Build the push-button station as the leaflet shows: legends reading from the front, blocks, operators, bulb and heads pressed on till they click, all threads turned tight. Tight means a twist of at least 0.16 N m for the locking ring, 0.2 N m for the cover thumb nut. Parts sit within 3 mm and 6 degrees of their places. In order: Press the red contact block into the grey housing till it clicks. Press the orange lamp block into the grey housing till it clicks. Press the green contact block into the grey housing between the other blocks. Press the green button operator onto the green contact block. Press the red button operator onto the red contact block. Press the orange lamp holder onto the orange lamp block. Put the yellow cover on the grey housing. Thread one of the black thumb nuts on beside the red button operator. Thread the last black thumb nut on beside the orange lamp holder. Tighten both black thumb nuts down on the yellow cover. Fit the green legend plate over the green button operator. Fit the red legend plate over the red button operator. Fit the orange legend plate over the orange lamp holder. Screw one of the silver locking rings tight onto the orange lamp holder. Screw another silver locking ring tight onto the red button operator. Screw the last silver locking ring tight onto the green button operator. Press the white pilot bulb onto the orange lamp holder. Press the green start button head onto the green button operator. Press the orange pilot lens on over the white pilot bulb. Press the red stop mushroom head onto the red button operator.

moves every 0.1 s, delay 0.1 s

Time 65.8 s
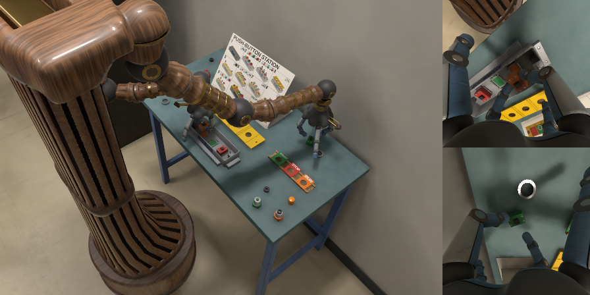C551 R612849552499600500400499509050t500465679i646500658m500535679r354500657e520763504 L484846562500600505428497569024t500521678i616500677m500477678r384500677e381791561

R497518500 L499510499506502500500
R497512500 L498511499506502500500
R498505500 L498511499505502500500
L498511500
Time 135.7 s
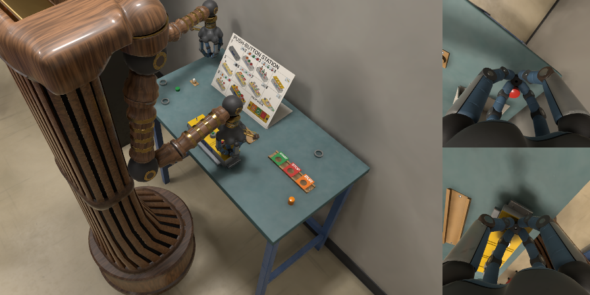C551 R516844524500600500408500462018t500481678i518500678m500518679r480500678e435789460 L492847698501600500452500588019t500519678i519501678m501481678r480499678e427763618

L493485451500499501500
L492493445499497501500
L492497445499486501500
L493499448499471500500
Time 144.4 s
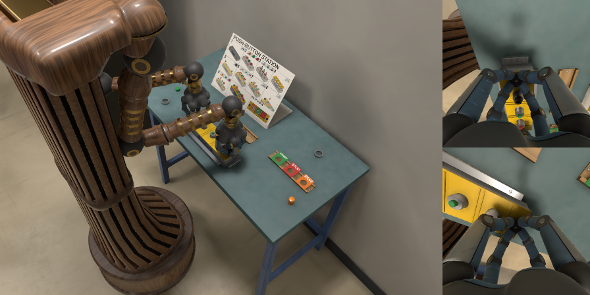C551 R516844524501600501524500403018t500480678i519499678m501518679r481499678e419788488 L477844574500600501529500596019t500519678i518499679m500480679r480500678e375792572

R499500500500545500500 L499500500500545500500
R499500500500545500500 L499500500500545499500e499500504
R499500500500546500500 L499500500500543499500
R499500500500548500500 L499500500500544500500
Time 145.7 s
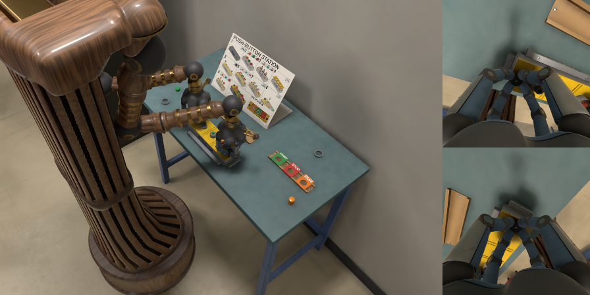C551 R516844524500600500408500461018t500480678i519500678m500518679r481499678e414784506 L477844575500600500597500525019t500519678i518499679m500480679r480500678e374792573

R499498500500498500500t500499500i501500500m500501500r499500500e499498508 L499498499500498500500t500501500i501500500m500499500r499500500
R499497500500496499500t500499500i501500500m500501500r499500500e499498510 L499497499500496500500t500501500i501500500m500499500r499500500
R500495499500490499500t500498499i502500499m500502499r498500499e499498508 L499494500500490500500t500502499i502500499m500498499r498500499
R499493499500482500500t500498499i502500499m500502499r498500499e501499504 L499490500500483499500t500502499i502500499m500498499r498500499
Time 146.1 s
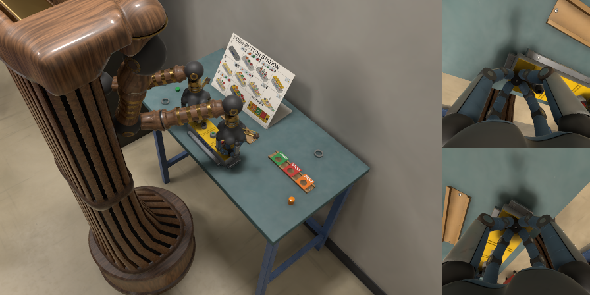C551 R516844524500600500409500458022t500478679i521500679m501520680r479499679e414783509 L477844575500600500596500529023t500521679i520500680m500479679r478500679e374792573

R499495500500470500500t500494500i507500500m500508499r494500500e503503491 L499493499500470500500t500506500i507500500m500494500r494500500
R499499500500458500500t500495501 L499498499500459500500r495500501
R499500499500453500500m500505500 L499499499500454500500
R499500499501453500500r498501500 L499499499500453500500
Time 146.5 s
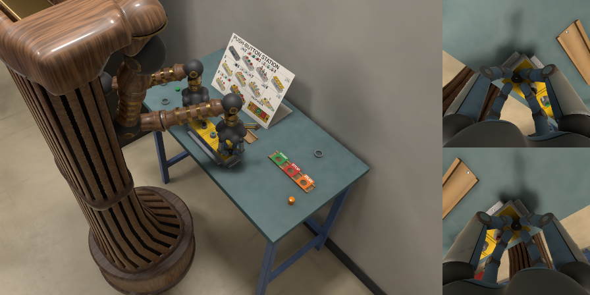C551 R516842524500600499437500423033t500473678i526500678m500526679r474499679e414784506 L477842575500600500574500567032t500526678i525500679m500474679r474500679e375792573

R499500499501453500500 L499500499500454500500i501500500
R499499499500453500500 L499500500500454500500
R499499500500453500500 L499499500500453500500
R500499499500453500500 L499499500500453500500
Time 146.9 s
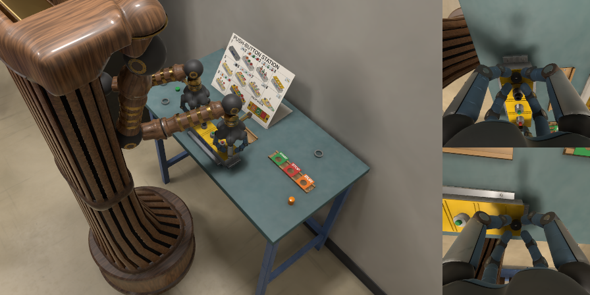C551 R516842524501600500505500400036t500473679i528500679m500528679r472500679e417787495 L477842575500600500511500599035t500527678i527500679m500473679r473500679e375792572

R499500499500453500500 L499500500500454500500
R499500499500453500500 L499500499500454500500
R499499500500453501500e507502490 L499499499500453500500
R499499500500453501500 L499499500499453500500
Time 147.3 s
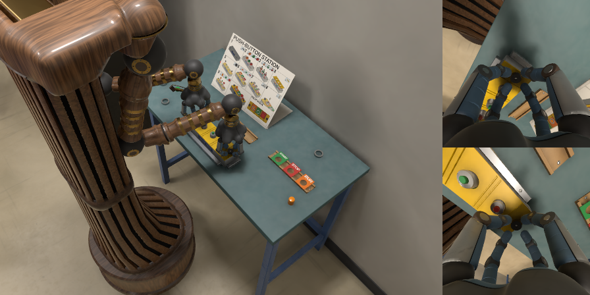C551 R516842524501600500571500430036t500473679i528500679m500528679r472500679e419788487 L477842575500600501442499581035t500527678i527500679m500473679r473500679e375792572

R499500500501453500500 L499500500499454500500
R499500500501452500500 L499500500500454500500
R499499499500452500500 L499499500500454500500
R499499500500453500500 L499499499500454500500
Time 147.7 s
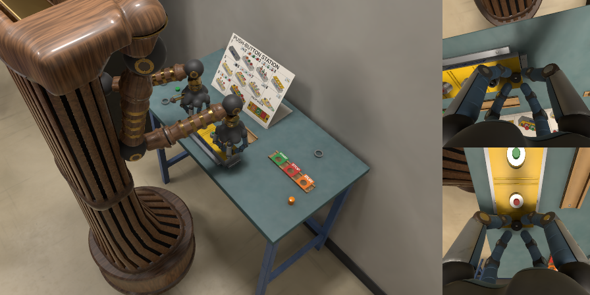C551 R516842524500600501600500496036t500473679i528500679m500528679r472500679e422789482 L477842575500600500403500522035t500527678i527500679m500473679r473500679e375792572

R499499500500453500500 L499499500500453500500
R499499500500453500500 L499500500500453500500
R499500500500453500500 L499500500500454500500
R499500499500453500500 L499499500500454500500
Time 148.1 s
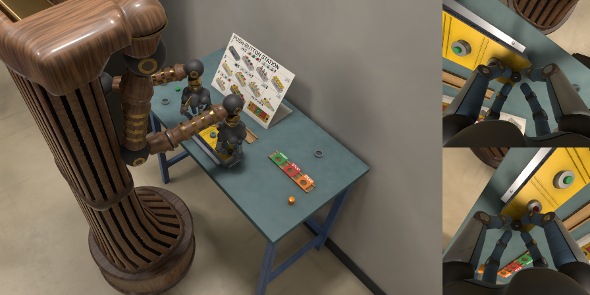C551 R516842524499600501576500564036t500473679i528500679m500528679r472500679e425789478 L477842575499600500412499452035t500527678i527500679m500473679r473500679e375792572

R499499499500453500500 L499499500500453499500
R499499500501453499500e504501495 L499499500500453499500
R499499500501453499500 L498500500500454500500
R498499500500453500500 L498499499500454500500
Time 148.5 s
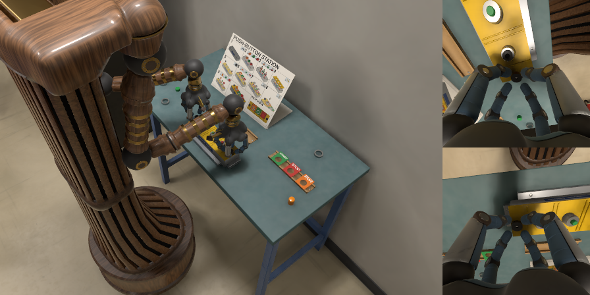C551 R517842524499600501513499599036t500473679i528500679m500528679r472500679e427790474 L477842575500600500467500406035t500527678i527500679m500473679r473500679e375792572

R498499501500452500500 L499499499500454500500
R499499500500452499500 L499500500500454500500
R499499499500453499500 L499500500500453499500
R499499500500453500500 L499500500500453499500
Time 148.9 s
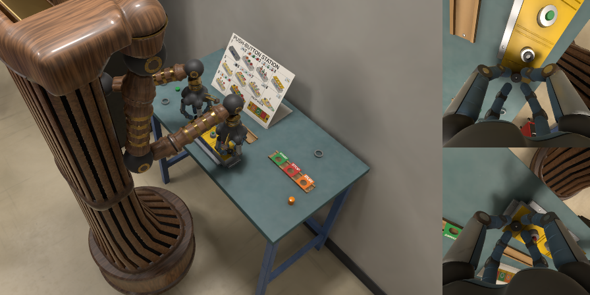C551 R516842524499600500443499582036t500473679i528500679m500528679r472500679e429790470 L477842574500600500537500407035t500527678i527500679m500473679r473500679e375792572

R499500500500453500500 L498502500500454500500
R499500500500453499500 L498504500500456500500
R499502500500452499500 L499505500500464500500
R498503499500452500500 L499504500500473500500
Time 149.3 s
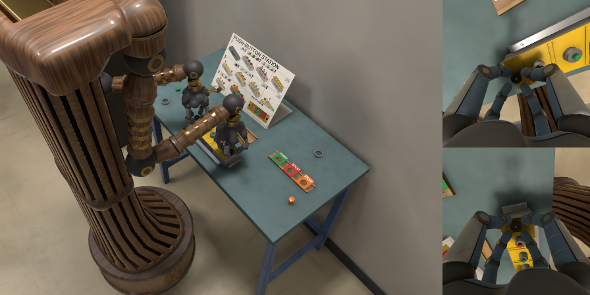C551 R517842524500600500402500522036t500473679i528500679m500528679r472500679e432790466 L477843574500600500589500454035t500527678i527500679m500473679r473500679e375792572

R498504499500459500500 L499502500500485500500
R499504500501470500500
R499503500501483500500
hold
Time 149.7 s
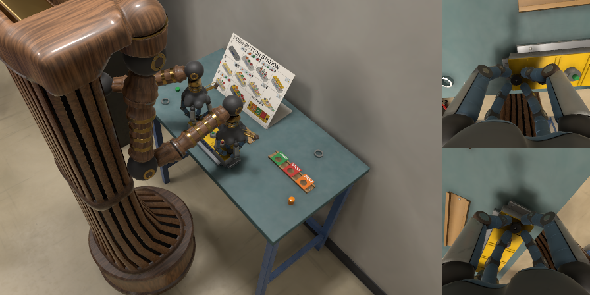C551 R516844524500600500408500461036t500473679i528500679m500528679r472500679e434789462 L477844574500600500598500479035t500527678i527500679m500473679r473500679e375792572

L498500500
R498499500
hold
hold
R499499501t500505500i495500500m500495500r505500500 Lt500496501i494500500m500505500r505500500
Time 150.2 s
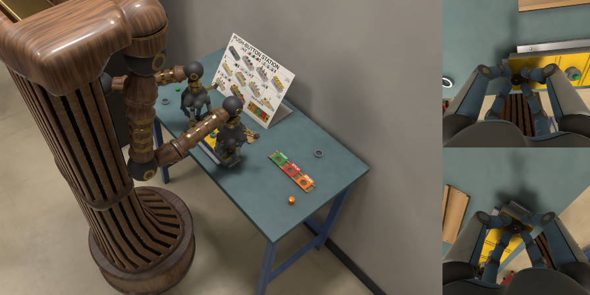C551 R516844523500600500410500457036t500473679i528500679m500528679r472500679e434789462 L477844574500600500598500478035t500527678i527500679m500473679r473500679e374792572

R499499501500502500500 L499499500500501500500
R498499501500503500500t500505500i495500500m500495500 L499499500500502500500t500495500m500505500r505500500
R498499500500504500500t500505500i495500500m500495500r505500500 L499499500500504499500t500494500i494500500m500506500r506500500
R499499500500509500500t500505500i495500500m500495500r505500500 L498500500500509499500t500494500i494500500m500506500r505500500
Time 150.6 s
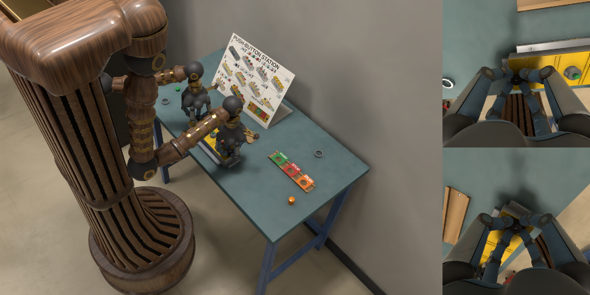C551 R516844524500600500409500460026t500478679i523500679m500523679r477500679e434789462 L477844574500600500597500476026t500523679i522500679m500477679r477500679e375792572

R499499500499517500500t500501500i495500500m500495500r505500500 L498500500500517500500t500495500i494500500m500506500r506500500
R498499499499530500500i494500500m500497500r506500500 L498500500500529500500t500497498i495500497m500505497r505500497
R498500499500541500500t500506497i493501496m499493496r507499496 L498500500500540500500t500493495i489501493m500511493r511499493
R499500500500546500500t500511494i488501492m499487492r513499492 L498500500500545500500t500488492i482501489m500517489r517499489
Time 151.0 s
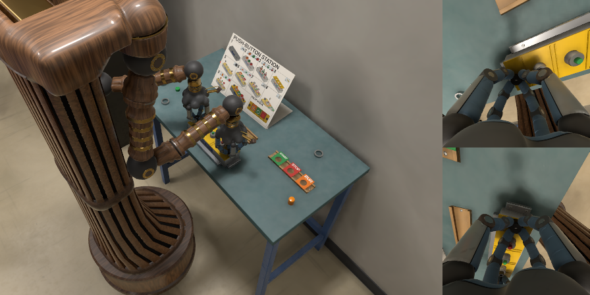C551 R516844524500600500400500495022t500479680i519499680m501520680r479501680e433790463 L477844574501600500583499444020t500520680i520500680m500480680r480501680e374792572

R499500500500547500500t500515492i483501489m499482489r519499488 L499500500500546500500t500487493i482501489m501517490r518499490
R499499500500547500500t500513493 L499499500500546500500
R499499500499547500500r517498490 L498499500500545500500
R499499500499546500500 L498499500500545500500
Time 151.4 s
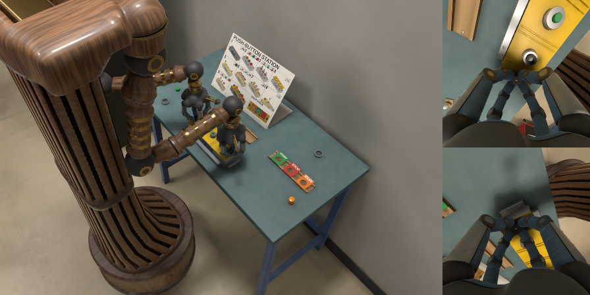C551 R516845524499600500422499562018t500481678i518499678m501519679r480501679e431790467 L477844574500600499526499403018t500519679i519500679m500481678r481501679e374792572

R499498500500546500500 L499499500500545500500
R499498500500547500500 L499499500500545500500
R499499500500547500500 L499499500500545500500
R499499500500547500500e495500512 L499499500500545500500
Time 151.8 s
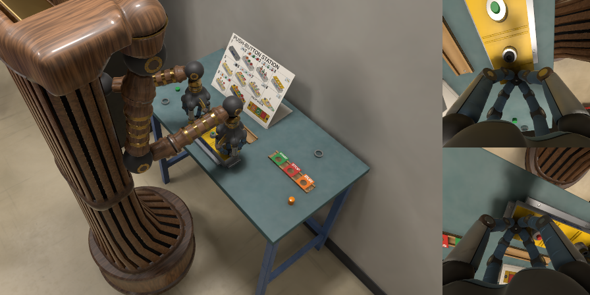C551 R516845524499600500483500599018t500481678i519499678m501519679r481501678e429790470 L477844574500600499458499409018t500519679i519500679m500481678r481501679e375792572

R499498500500546500500 L498499501500545500500
R499498499500546500500 L498499501500546499500
R499499499500547500500 L499499500500546499500
R499499499500547500500 L499499500500545500500
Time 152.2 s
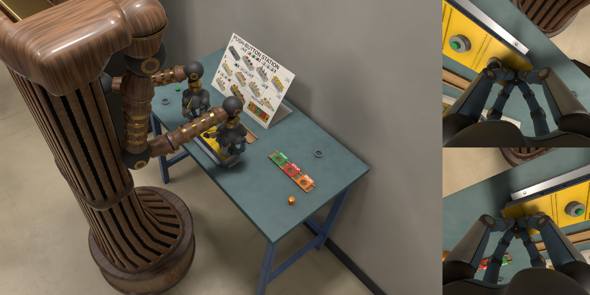C551 R516845524500600501553499585018t500481678i519499678m501519679r481501678e426790474 L477844574500600499409500459018t500519679i519500679m500481678r481500678e374792572

R499498499500547501500 L498499500500545500500
R499498500500547501500 L498499500501545500500
R499499500499546500500 L499499500501545500500
R499499499499546500500 L499499500500545500500
